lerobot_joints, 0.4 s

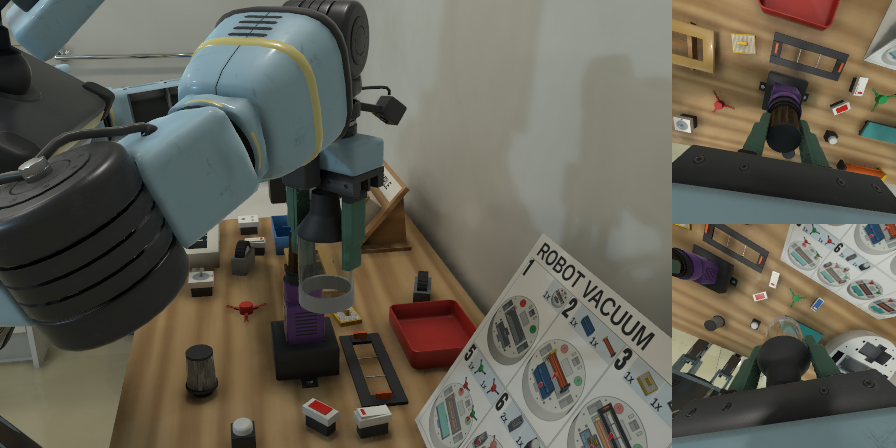R joints 136 37 -82 98 -74 105 -162, 493 -175 1080, 1 0 -100, 73 -69 1, 57. L joints 125 25 -86 103 -83 95 -94, 472 74 970, 0 0 -100, 13 -99 0, 38. Torso joints 381. Base. Camera 464 -790 1351, 6 93 -37, 100 -6 0
{"right_j1.pos": 135.7, "right_j2.pos": 36.8, "right_j3.pos": -82.1, "right_j4.pos": 98.2, "right_j5.pos": -74.2, "right_j6.pos": 105.3, "right_j7.pos": -162.1, "right_grip.pos": 52, "left_j1.pos": 124.6, "left_j2.pos": 25.3, "left_j3.pos": -85.7, "left_j4.pos": 102.9, "left_j5.pos": -83.4, "left_j6.pos": 95.4, "left_j7.pos": -94.3, "left_grip.pos": 34, "t1.pos": 381.1, "forward.pos": 0.0, "left.pos": 0.0, "turn_left.pos": 0.0}

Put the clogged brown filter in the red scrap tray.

{"right_j1.pos": 135.8, "right_j2.pos": 36.7, "right_j3.pos": -82.1, "right_j4.pos": 98.0, "right_j5.pos": -74.1, "right_j6.pos": 105.4, "right_j7.pos": -162.1, "right_grip.pos": 43, "left_j1.pos": 127.1, "left_j2.pos": 23.8, "left_j3.pos": -84.8, "left_j4.pos": 93.7, "left_j5.pos": -81.9, "left_j6.pos": 97.9, "left_j7.pos": -101.7, "left_grip.pos": 0, "t1.pos": 380.3, "forward.pos": 0.0, "left.pos": 0.0, "turn_left.pos": 0.0}
